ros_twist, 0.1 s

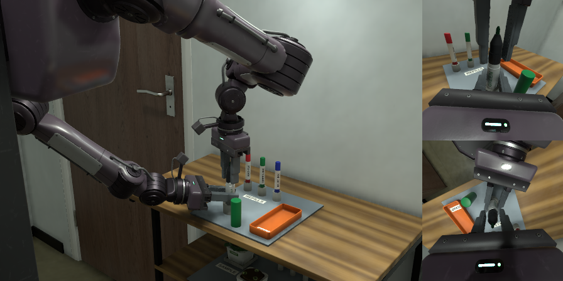R 482 -147 110, 0 0 -100, 47 88 0, 30. L 486 -150 57, 67 -72 -18, -73 -68 0, 23. Base. Camera -541 -726 639, 80 50 -34, 52 -85 -1

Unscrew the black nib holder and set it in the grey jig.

right_twist: {linear: {x: 0.000, y: 0.000, z: 0.000}, angular: {x: 0.00, y: 0.00, z: 0.00}}
right_gripper: {position: 0.000}
left_twist: {linear: {x: 0.000, y: 0.000, z: 0.000}, angular: {x: 0.00, y: 0.00, z: 0.00}}
left_gripper: {position: 0.000}
cmd_vel: {linear: {x: 0.000, y: 0.000}, angular: {z: 0.00}}
